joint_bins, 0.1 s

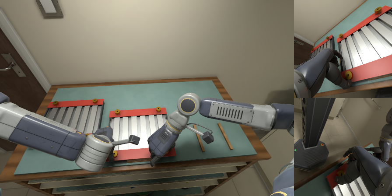R joints 45 80 -103 105 112 -66 -73, 321 -79 913, 0 0 -100, -57 82 0, 51, tips 13 0 123, 15 89 124, 6 43 75, -10 40 66, -21 39 59. L joints 25 101 -124 127 43 -76 128, 378 114 911, -1 1 -100, -98 -19 1, 57, tips 14 5 122, 15 -89 124, 7 -44 74, -10 -40 66, -21 -39 60. Torso joints 594. Base. Camera 113 -8 1456, 69 -5 -72, -8 -100 0

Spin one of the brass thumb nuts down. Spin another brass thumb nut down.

126 128 127 130 127 130 131 99 128 128 128 128 128 128 128 128 128 128 128 128 128 128 128 130 129 128 126 128 131 125 147 130 124 129 128 128 128 128 128 128 128 128 128 128 128 128 128 128 128 128
